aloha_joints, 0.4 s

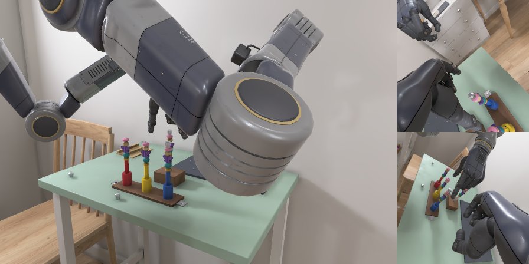R joints 95 61 -76 104 107 -88 -62, 359 -301 242, 6 16 -98, 34 92 17, 14, tips 17 27 106, 17 67 108, 6 44 74, -10 40 66, -21 39 59. L joints -24 36 -15 89 41 -97 -43, 379 -131 196, 0 -3 -100, 11 99 -4, 71, tips 15 12 123, 16 -105 124, 6 -44 77, -10 -41 65, -22 -40 59. Torso joints 650. Base. Camera -215 -558 391, 84 47 -26, 49 -87 2
[-0.417, 0.629, -0.257, 1.558, 0.723, -1.699, -0.749, 0.74, 0.015, 0.012, 0.123, 0.016, -0.105, 0.124, 0.006, -0.044, 0.077, -0.010, -0.041, 0.065, -0.022, -0.040, 0.059, 1.654, 1.066, -1.322, 1.822, 1.860, -1.536, -1.076, 0.14, 0.017, 0.027, 0.106, 0.017, 0.067, 0.108, 0.006, 0.044, 0.074, -0.010, 0.040, 0.066, -0.021, 0.039, 0.059, 0.650, 0.000, 0.000, 0.000]

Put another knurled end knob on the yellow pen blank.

[-0.403, 0.568, -0.253, 1.659, 0.678, -1.706, -0.675, 0.57, 0.015, -0.002, 0.124, 0.015, -0.096, 0.125, 0.007, -0.043, 0.075, -0.010, -0.041, 0.065, -0.022, -0.040, 0.059, 1.655, 1.066, -1.321, 1.824, 1.860, -1.536, -1.074, 0.15, 0.017, 0.027, 0.106, 0.017, 0.067, 0.108, 0.006, 0.044, 0.074, -0.010, 0.040, 0.065, -0.021, 0.039, 0.060, 0.650, 0.000, 0.000, 0.000]
